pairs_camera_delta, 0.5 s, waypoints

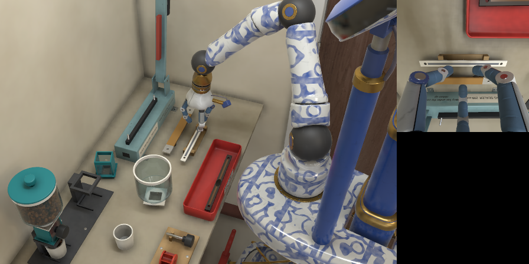R -2 -35 1655, -7 69 72, -76 43 -48, 41, tips 0 -28 147, 25 14 147, -24 14 147. Base. Camera 2022, -1 -71 -71

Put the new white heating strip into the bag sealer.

position x=-2 y=+48 z=+45 rotation rx=+0.3 ry=+0.1 rz=+0.5 grip=-1 thumb thumb_x=+0 thumb_y=+0 thumb_z=+0 index index_x=-1 index_y=+1 index_z=+0 middle middle_x=+0 middle_y=+0 middle_z=+0 | base forward=+0 left=+0 turn_left=+0.0
